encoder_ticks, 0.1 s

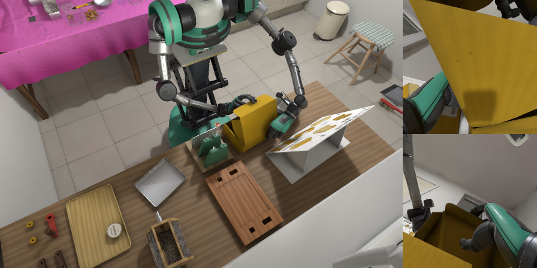R joints 32 18 -81 75 -120 -85 135, 459 35 960, 93 28 25, -26 -1 97, 59, tips 15 12 124, 23 86 125, 6 87 125, -10 41 64, -22 39 59. L joints 62 28 -69 57 119 -52 -76, 585 63 856, 7 -30 -95, -22 92 -31, 0, tips 14 -43 123, 22 -47 124, 5 -48 124, -10 -43 56, -22 -42 51. Torso joints 300. Base. Camera 969 -571 1883, -46 29 -84, 49 87 3
2416,2258,1125,2896,683,1081,3583,59,15,12,124,23,86,125,6,87,125,-10,41,64,-22,39,59,2757,2371,1258,2691,3401,1458,1184,0,14,-43,123,22,-47,124,5,-48,124,-10,-43,56,-22,-42,51,300,0,0,2048

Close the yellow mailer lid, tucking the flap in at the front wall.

2402,2287,1131,2968,712,1121,3553,52,15,13,124,24,79,126,6,79,126,-10,40,66,-21,39,58,2756,2373,1257,2695,3401,1460,1185,0,18,-61,115,21,-40,121,5,-40,120,-10,-43,56,-22,-41,51,300,0,0,2048
